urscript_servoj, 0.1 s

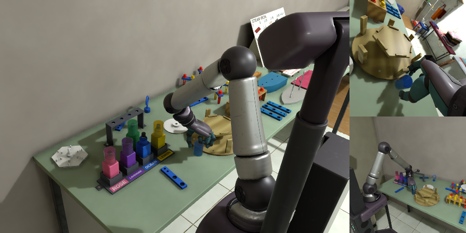R joints 23 31 12 105 -41 70 141, 409 -198 47, 0 0 -100, -65 -76 0, 53, tips 15 13 124, 24 81 125, 7 81 125, -10 40 66, -21 39 60. Torso joints 606. Base. Camera -188 667 880, 54 -63 -56, -74 -67 5
servoj([0.4055, 0.5329, 0.2017, 1.8371, -0.7103, 1.2293, 2.4593])
rq_move(115)
set_thumb([0.015, 0.013, 0.124])
set_index([0.024, 0.081, 0.125])
set_middle([0.007, 0.081, 0.125])
set_ring([-0.010, 0.040, 0.066])
set_little([-0.021, 0.039, 0.060])
set_torso([0.606])
set_base([0.000, 0.000, 0.0000])

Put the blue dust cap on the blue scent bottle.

servoj([0.4017, 0.5433, 0.1983, 1.8396, -0.7131, 1.2198, 2.4685])
set_index([0.023, 0.081, 0.125])
set_middle([0.007, 0.080, 0.125])
set_little([-0.021, 0.040, 0.059])
